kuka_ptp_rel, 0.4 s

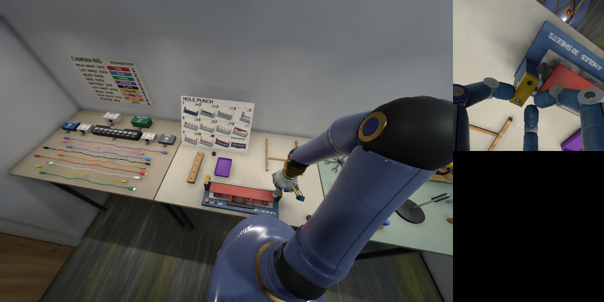R joints 21 19 18 138 -12 24 -83, 362 -15 107, 0 2 -100, -1 100 2, 21, tips 0 -26 132, 10 10 129, -10 10 129. Torso joints 572. Base. Camera 14 164 790, 61 11 -79, 18 -98 0

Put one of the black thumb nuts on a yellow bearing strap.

PTP_REL {A1 1.11, A2 -1.88, A3 1.14, A4 -0.13, A5 1.43, A6 1.94, A7 -1.29}
GRIP(35.8)
SET_thumb({thumb_x 0.0, thumb_y 1.5, thumb_z 0.6})
SET_index({index_x 8.1, index_y 1.7, index_z 2.6})
SET_middle({middle_x -8.3, middle_y 2.4, middle_z 2.6})
